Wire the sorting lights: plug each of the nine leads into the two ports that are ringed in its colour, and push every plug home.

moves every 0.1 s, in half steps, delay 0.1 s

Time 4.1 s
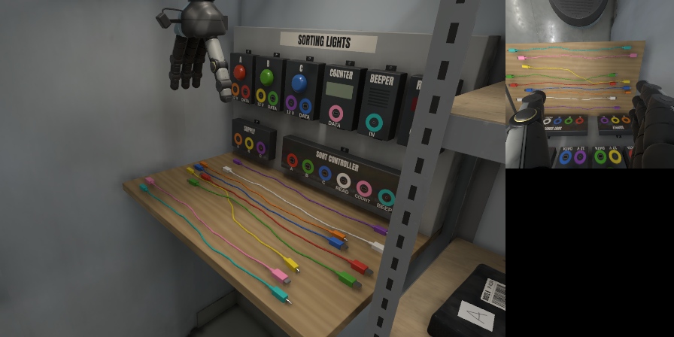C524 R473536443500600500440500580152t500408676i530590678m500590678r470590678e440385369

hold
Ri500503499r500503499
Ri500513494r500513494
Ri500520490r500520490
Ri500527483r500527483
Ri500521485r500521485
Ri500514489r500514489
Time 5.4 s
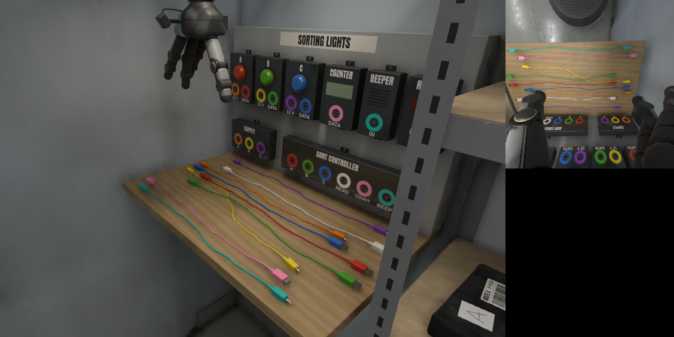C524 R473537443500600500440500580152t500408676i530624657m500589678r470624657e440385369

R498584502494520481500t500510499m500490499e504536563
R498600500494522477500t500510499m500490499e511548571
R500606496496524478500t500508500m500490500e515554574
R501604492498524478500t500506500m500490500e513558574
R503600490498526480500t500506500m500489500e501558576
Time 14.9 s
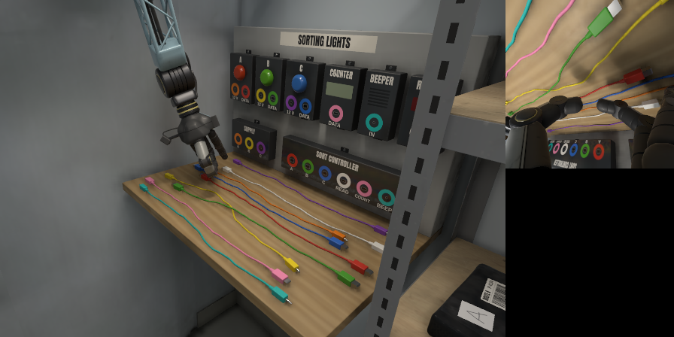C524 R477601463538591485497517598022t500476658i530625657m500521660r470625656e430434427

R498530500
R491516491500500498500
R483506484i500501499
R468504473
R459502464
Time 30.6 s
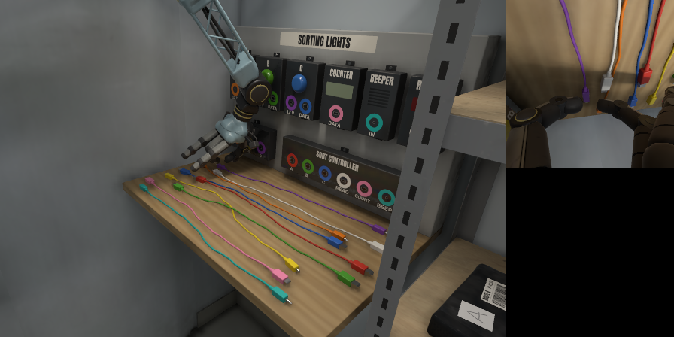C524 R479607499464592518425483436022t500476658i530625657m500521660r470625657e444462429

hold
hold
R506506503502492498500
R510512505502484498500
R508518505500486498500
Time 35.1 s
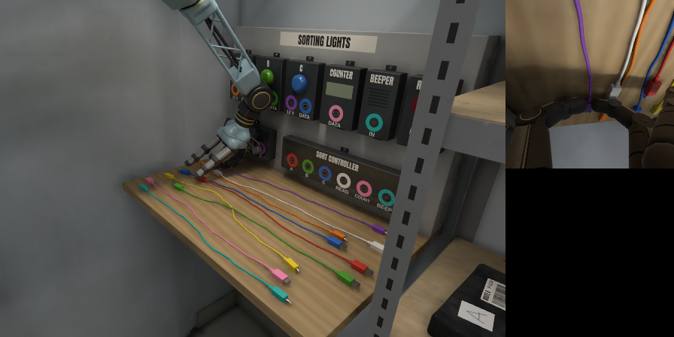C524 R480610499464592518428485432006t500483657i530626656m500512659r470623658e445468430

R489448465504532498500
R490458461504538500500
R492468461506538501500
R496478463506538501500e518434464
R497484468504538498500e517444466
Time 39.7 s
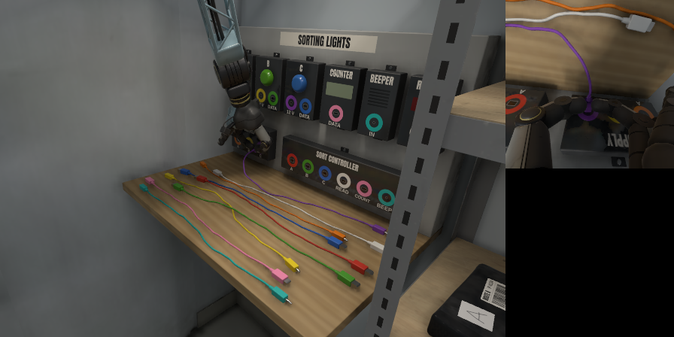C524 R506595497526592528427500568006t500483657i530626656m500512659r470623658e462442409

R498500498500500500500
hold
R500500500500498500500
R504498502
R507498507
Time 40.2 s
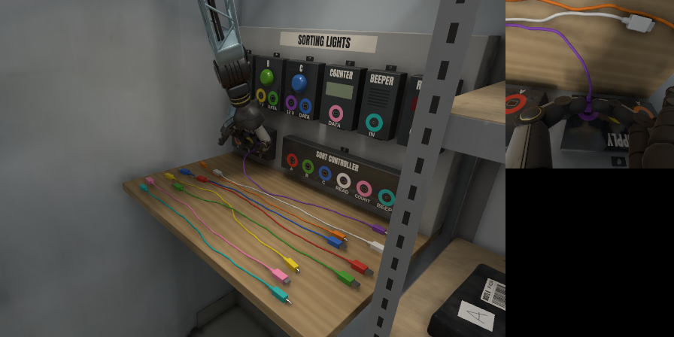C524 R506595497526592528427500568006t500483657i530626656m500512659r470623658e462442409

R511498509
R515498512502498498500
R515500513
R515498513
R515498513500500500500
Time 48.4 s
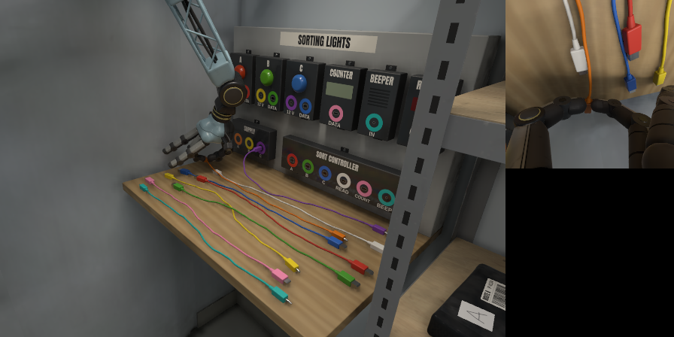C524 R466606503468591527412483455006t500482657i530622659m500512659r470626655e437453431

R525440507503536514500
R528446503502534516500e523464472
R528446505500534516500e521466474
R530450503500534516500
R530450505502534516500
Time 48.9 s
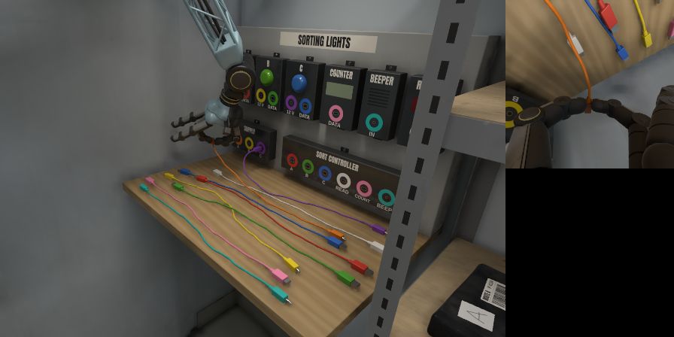C524 R472591504467586539406472483006t500482657i530622659m500512659r470626655e442443425

R528456503503534514500
R528458503503534514500
R524466502502534516500
R524472504502534516500
R520482504505534515500
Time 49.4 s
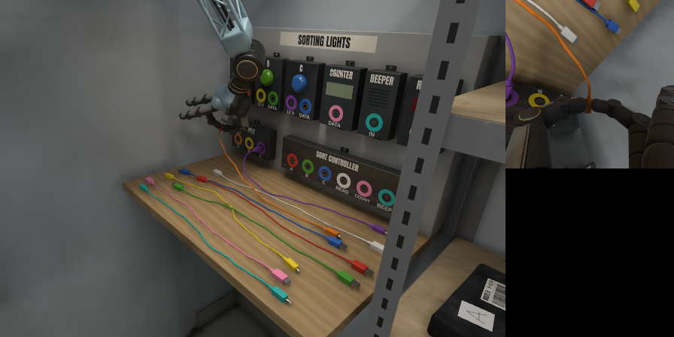C524 R479579506470581550409459511006t500482657i530622659m500512659r470626655e445436419

R514494503505532515500
R508508505505534515500
R499524506505534515500
R491542509505534515500
R489554513504534517500
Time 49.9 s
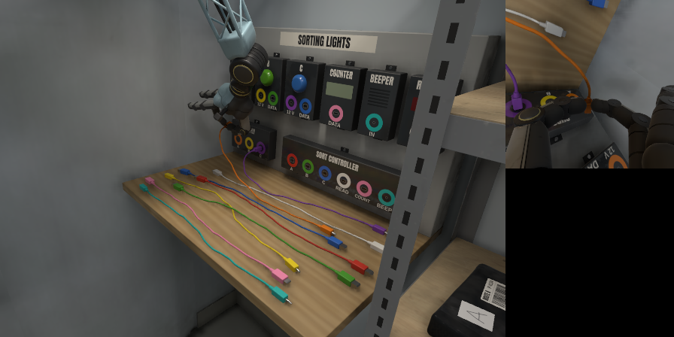C524 R482579507476575561423447535006t500482657i530622659m500512659r470626655e449435416

R492564519507534515500
R497564526507532513500
R505548527505524509500
R512526525504516504500
R511508515504508502500
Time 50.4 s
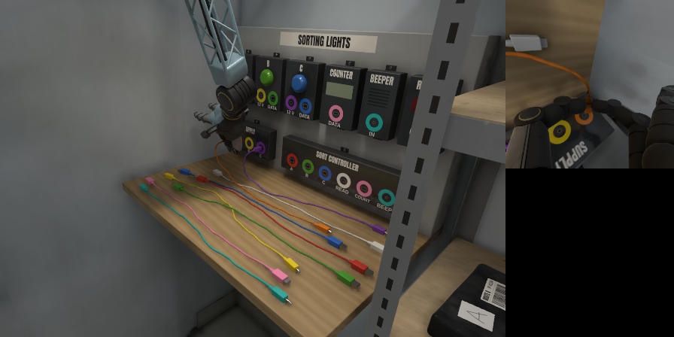C524 R481594513485570569442437551006t500482657i530622659m500512659r470626655e455446417

hold
R502500500
hold
hold
hold
hold
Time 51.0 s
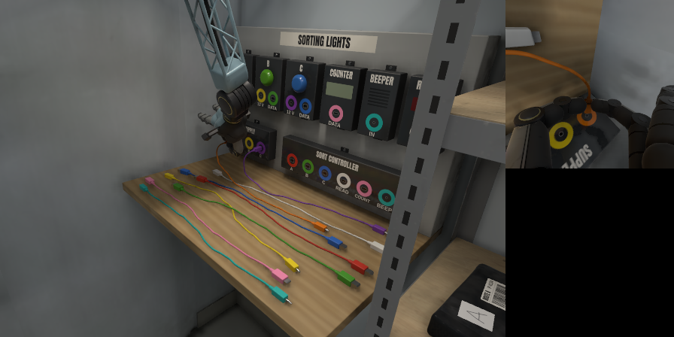C524 R483595515487569571444435552006t500482657i530622659m500512659r470626655e456449417

R502500504500500498500
R503502506
R505502509
R507500507
R507500507
R507500507
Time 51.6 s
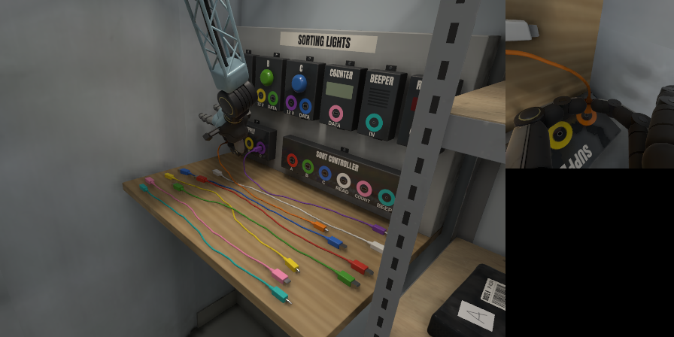C524 R484595516487569571444436552006t500482657i530622659m500512659r470626655e456450417

R507500507
R509500507500498498500
R509500507502496496500
R509498509502496496500
R511498509502496496500
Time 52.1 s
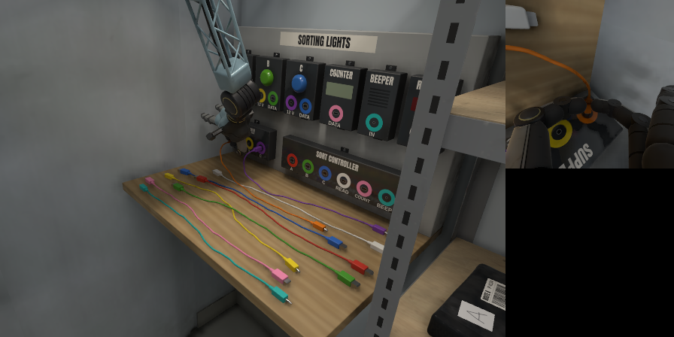C524 R486595518487569571442436551006t500482657i530622659m500512659r470626655e456451418

R513496511
R513496513
R515496515
R516498518
R518498520
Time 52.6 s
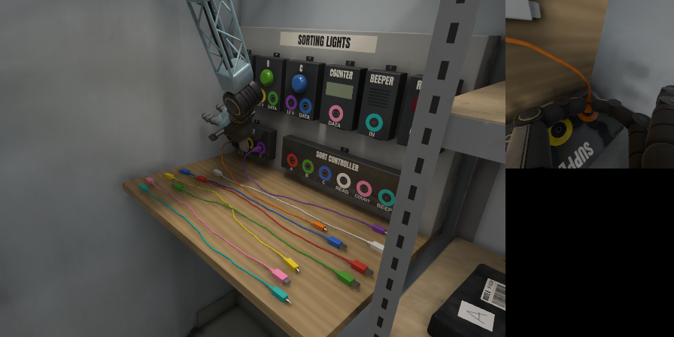C524 R487595518487569572440437550006t500482657i530622659m500512659r470626655e456452418

R500502502500500500500
R500500502
hold
hold
hold
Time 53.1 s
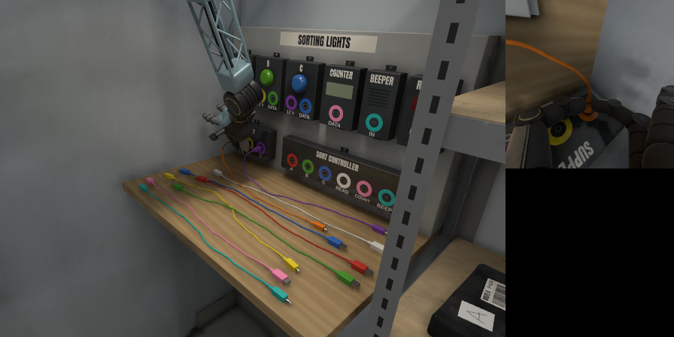C524 R487595519487569571441437550006t500483657i530622659m500512659r470626655e456452418

hold
R502498502t500516490m500474483
R502498500t500507496i500503498m500488494
Rt500499500i500501500m500499500
R500498498m500501500
R492490483t500499500i500499501
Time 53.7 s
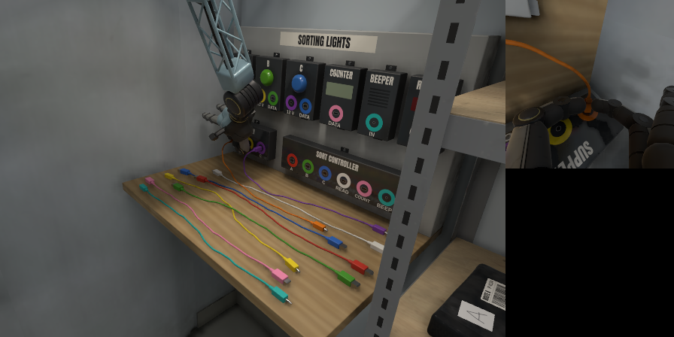C524 R487595519487569571441437550008t500481657i530624658m500513660r470626655e456452418

R481480464498502498500
R470464437498506498500t500498500m500501500
R462454418496512498500t500494500i500501499m500507500r500499501
R465450408492518499500m500508500
R473452407486524499500t500497501i500502498
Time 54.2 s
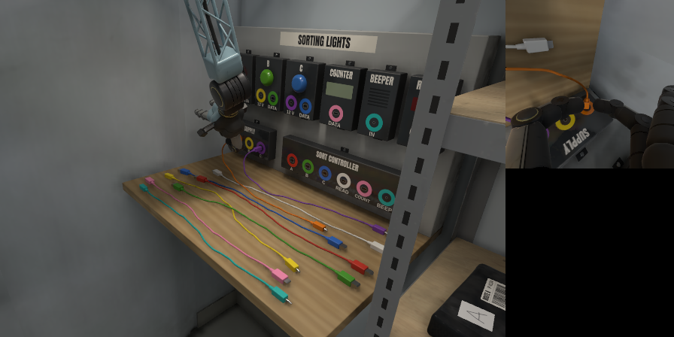C524 R481588505492570571443439554016t500478657i530623659m500517660r470626656e455439414

R494464417482528500500
R513480429482532502500
R532496439482534502500i500503497
R540506440482536502500
R542512436484536500500
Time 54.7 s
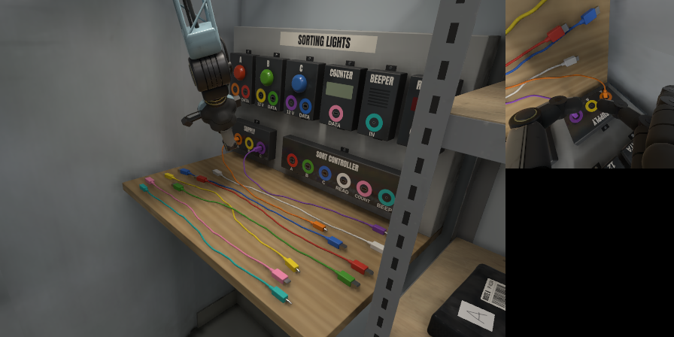C524 R483582486509579560461447575022t500476658i530622659m500521660r470625656e446421410

R543516428484538500500i500504496
R544520418484538498500
R545520412486536499500
R545522408486536499500e474506522
R548522404486536501500r500499500e480508520
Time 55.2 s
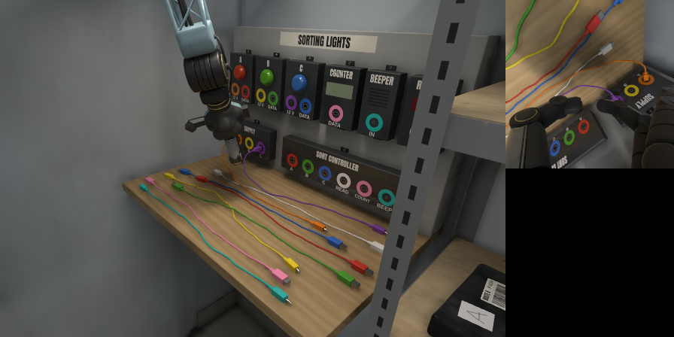C524 R494586465526586545488457589022t500476658i530622659m500521660r470625656e440419413

R550524404486536501500e490512515
R551522407486536501500
R557524407486536501500
R561522411488538501500r500501500
R566520416488538501500
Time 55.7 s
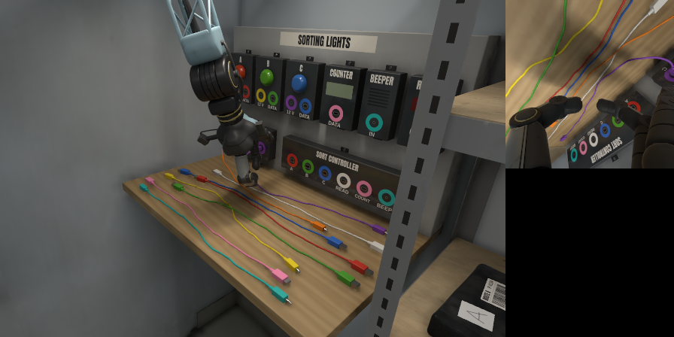C524 R507592441535590525518467593022t500476658i530622659m500521660r470624657e440422415

R572518425486536501500
R579518431486536501500
R580520441486536501500
R581520450484536498500
R578522459484536498500
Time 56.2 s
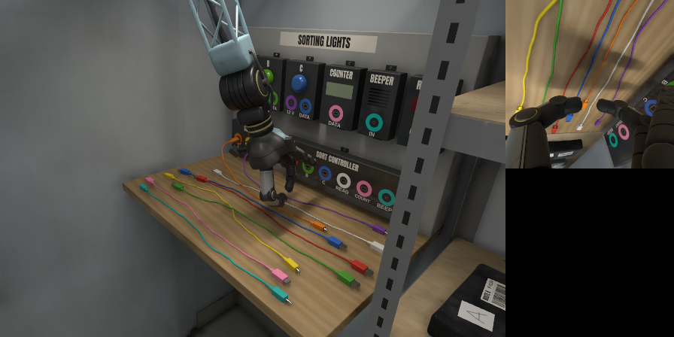C524 R526597422538592503547478585022t500476658i530622659m500521660r470625657e448428413

R575526469484536498500
R569532475486534501500
R548536485490526503500
R525532492496516502500
R508518497498506500500
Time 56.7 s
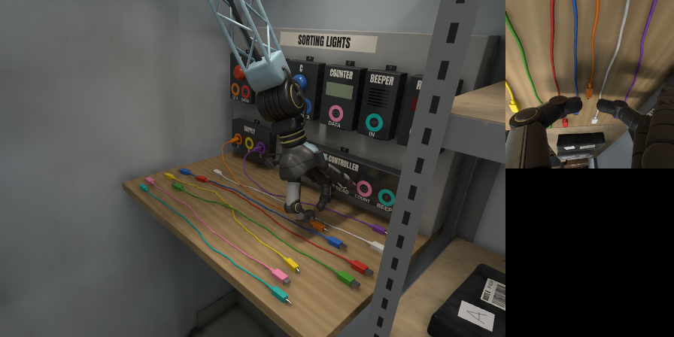C524 R542605415535592482570488571022t500476658i530622659m500521660r470625657e456443414

hold
R500500502
hold
hold
hold
R498510504502502500500
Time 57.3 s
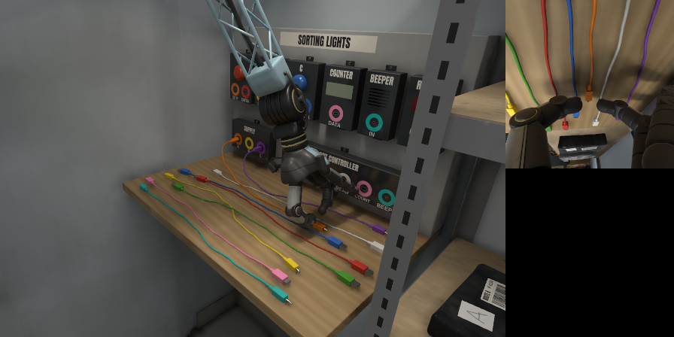C524 R542606415535592481570488570022t500476658i530622659m500521660r470625657e456446415

R495522508
R495526508
R498522504
R498516500r500499501
R500516500500500502500
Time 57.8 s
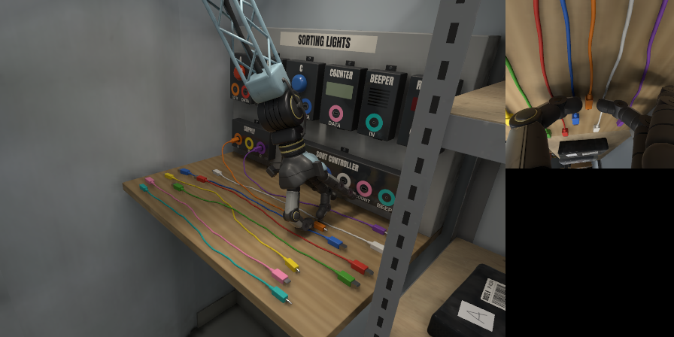C524 R542610416535592481571487569022t500476658i530622659m500521660r470624657e457449416

R500510500r500500499
hold
Rr500502498
Rt500499502r500503497
Rr500503497
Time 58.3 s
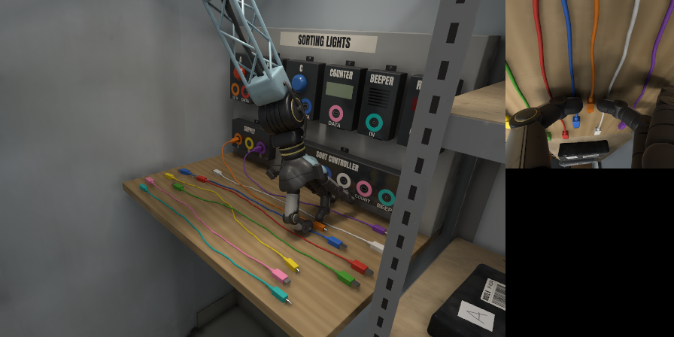C524 R542612416533592481571488569021t500477656i530622659m500521660r470621660e458450416

Rr500505496
Rt500498503r500503497
Rt500502502i500503498m500497501r500505496
Rt500504501m500495500
Rm500495500
Rt500498501m500495500
Rm500495500
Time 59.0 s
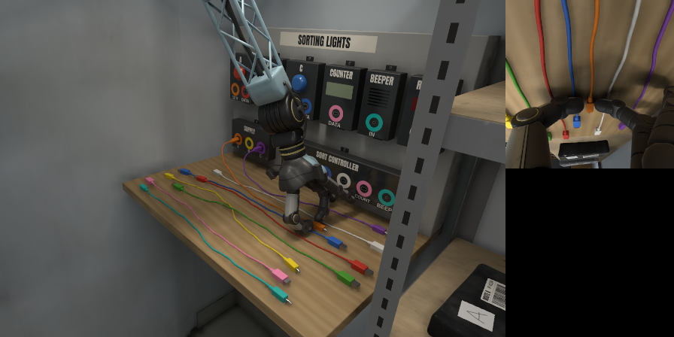C524 R541612416533592481571489569015t500479657i530624657m500517660r470623659e458450416

Rm500495500
Rm500495500
Rm500495500
Rt500500501m500499499
Rt500508498i500496503m500488493r500499500
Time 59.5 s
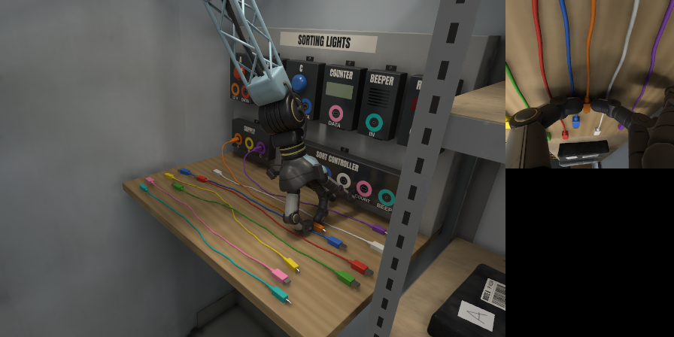C524 R542612416533592481571488569010t500477656i530624657m500511660r470623659e458450416

Rt500516493i500493506m500477484r500496503
Rt500521490i500492506m500471478r500493506
Ri500492506m500471478r500494505
Rt500520489i500492506r500495504
Rt500521489i500492505m500470478r500495503
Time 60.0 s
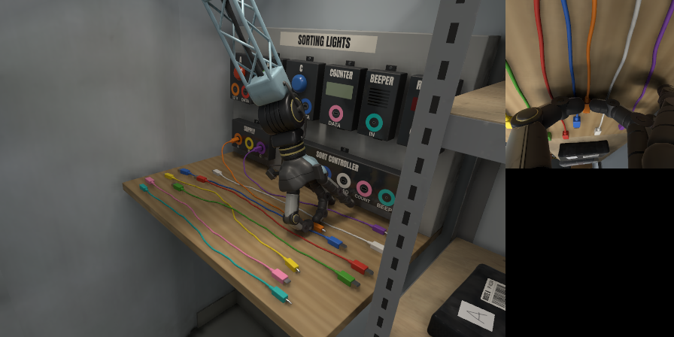C524 R541612416533592481571488569006t500480656i530616664m500509659r470614666e458450416

Ri500492505r500496503
Ri500492505m500470477
Ri500499501r500507495
Ri500515488m500469476r500507495
Ri500517487r500507495
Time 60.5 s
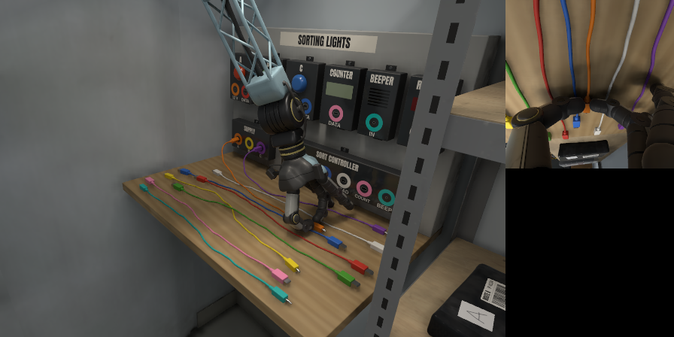C524 R541612416534592481571488569006t500480657i530609668m500509660r470609670e458450416

Ri500517486r500507495
Rr500507494
Ri500502498r500507494
Ri500499501r500507494
Ri500498502
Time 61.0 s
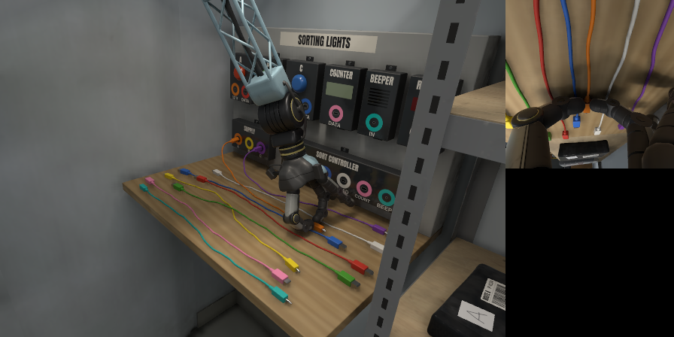C524 R541612416534592481571488569006t500480657i530628653m500510660r470615665e458450416

hold
hold
R494488503502494498500
R485470509504488496500
R466452521509480493500
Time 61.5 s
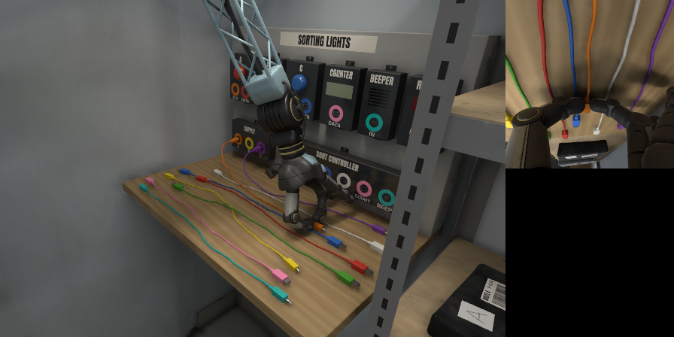C524 R541610416534592483569487571006t500481657i530626655m500510660r470619662e457449416

R447444531513472491500
R433444544515466491500
R433448552515464491500
R432452560515464493500
R433456566517464494500
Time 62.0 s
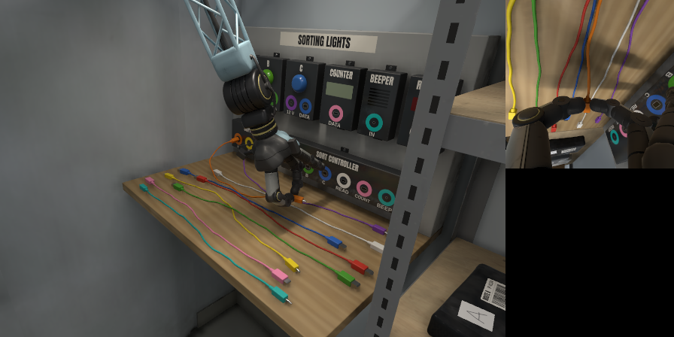C524 R527597427543590504547474584005t500481657i530626655m500510660r470619662e445434419

R437456570517464496500
R440456575517466496500e466460497
R446456579516466498500e477462490
R448456583518464498500
R454458584518464500500
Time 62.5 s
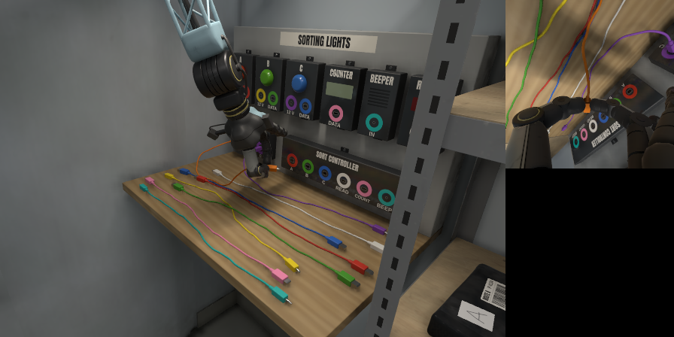C524 R512586447542586530518460590005t500481657i530626655m500510660r470619662e434423419

R457458586518464500500
R459458588518464500500
R459458590518464502500
R461456591518464504500e532482465
R463454591520464504500
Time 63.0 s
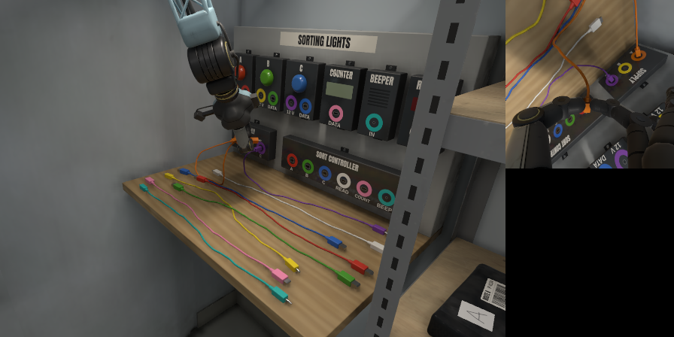C524 R500575470529579553490447584005t500481657i530626655m500510660r470619662e435415413

R459456590520464504500
R459454590520464506500
R457452588520464506500
R456452584519466508500
R452452584519466508500
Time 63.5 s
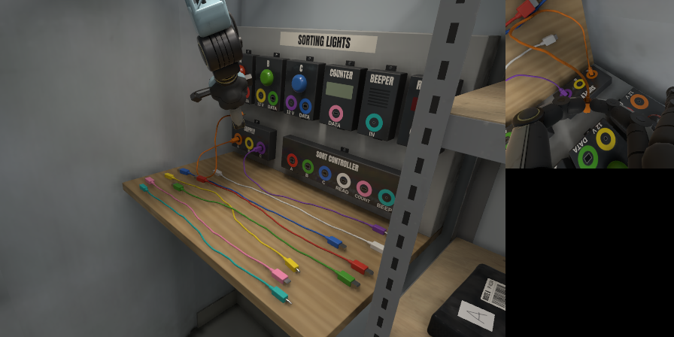C524 R489563493507570571468434568005t500481657i530626655m500510660r470619662e443413406

R456452584519466508500e522518496
R464456583519466508500
R476464578519468510500
R496476562513476509500
R512488541507488507500
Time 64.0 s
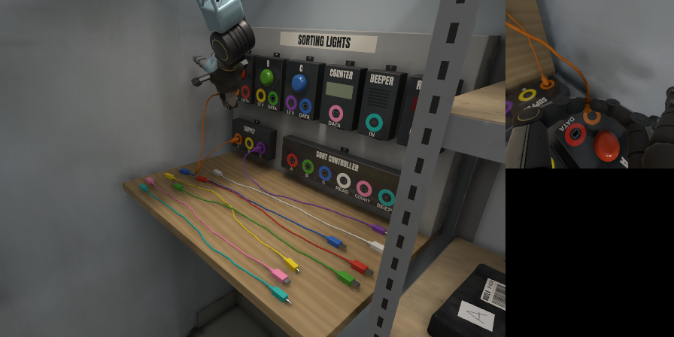C524 R478552514481558579456423546005t500481657i530626655m500510660r470619662e448418405

R512496521504496502500
hold
R502500500
hold
hold
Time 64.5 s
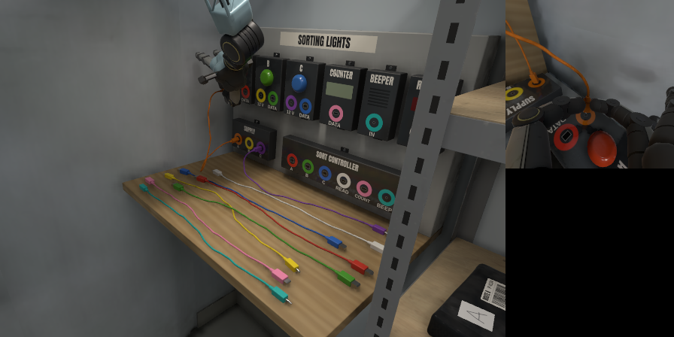C524 R480551518478556580456421543005t500481657i530626655m500510660r470619662e450422406

hold
hold
R502500502
R506502505500498500500
R507502507
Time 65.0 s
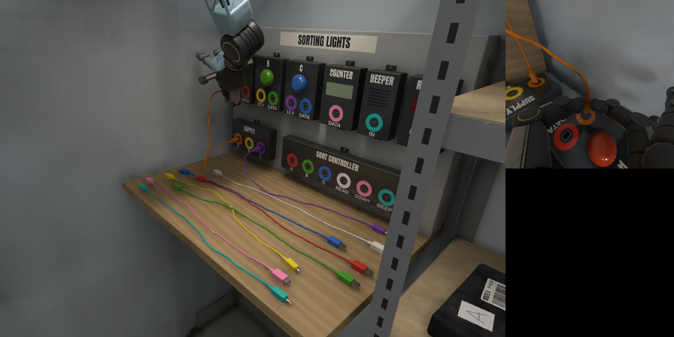C524 R480551518478556580456421543005t500481657i530626655m500510660r470619662e450422406

R507502507500498500500
R507500507
R507500507
R509498509
R509500507502498498500
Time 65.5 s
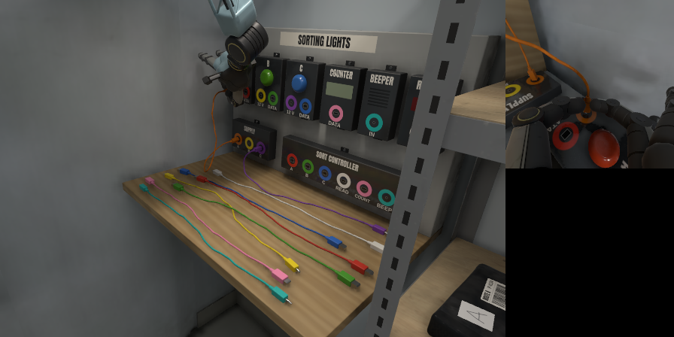C524 R482552520477556579455421542005t500481657i530626655m500510660r470620662e451424407

R509500507502498496500
R509500507504496496500
R511500509504496496500
R513498511
R513496513
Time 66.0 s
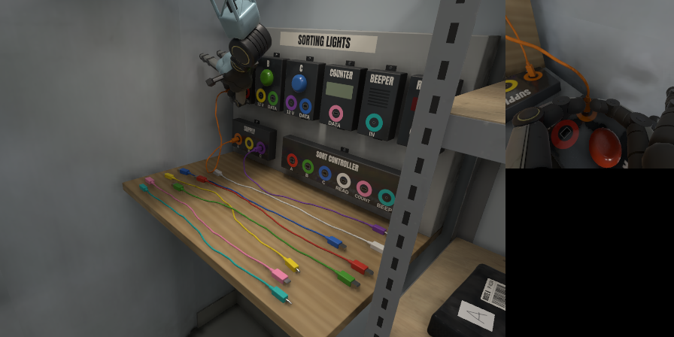C524 R483552521476555580452421539006t500481657i530626655m500510660r470620662e452426408

R515496515
R516498518
R518500520
R517498516
R502502502500500500500
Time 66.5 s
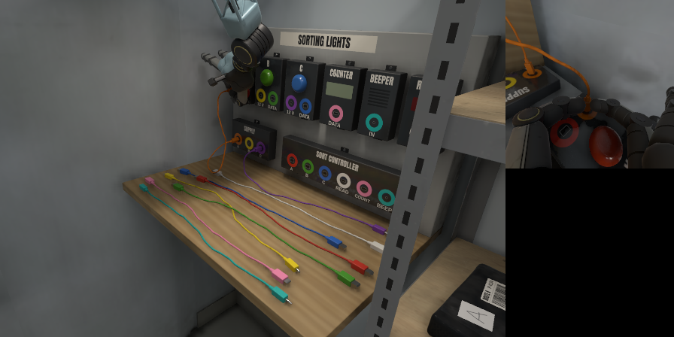C524 R485552522476555580452421539006t500481657i530626655m500510660r470620662e453428408

R502500502
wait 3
R504500502
Rt500517490m500472480r500505495
Rt500507496m500487493r500502498
Rt500499500m500499500r500500501
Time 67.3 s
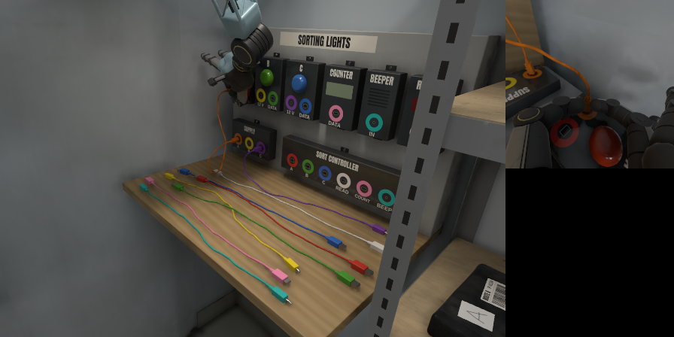C524 R484552522476555580453421539006t500481657i530626655m500510660r470620661e452427408

Rm500501500r500501500
R504500500t500499500r500501499
R502496484500502500500t500499500
R502490462498504498500t500497500m500501500
R513492431491512493500t500494500m500506499r500501499
